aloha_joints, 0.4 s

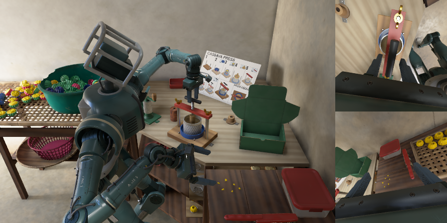R joints 25 74 -6 135 65 -59 -131, 465 -261 293, 82 33 -48, 21 -94 -28, 110. L joints 116 69 -96 122 -72 102 21, 351 286 249, -1 1 -100, -55 -84 0, 45. Torso joints 343. Base. Camera 482 -1002 986, -17 83 -53, 98 18 -4
[2.032, 1.209, -1.672, 2.134, -1.250, 1.773, 0.372, 0.41, 0.433, 1.293, -0.100, 2.358, 1.128, -1.033, -2.290, 1.00, 0.343, 0.000, 0.000, 0.000]

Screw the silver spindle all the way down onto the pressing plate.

[2.182, 1.224, -1.627, 2.067, -1.207, 1.916, 0.312, 0.57, 0.438, 1.291, -0.103, 2.358, 1.128, -1.036, -2.290, 1.00, 0.343, 0.000, 0.000, 0.000]
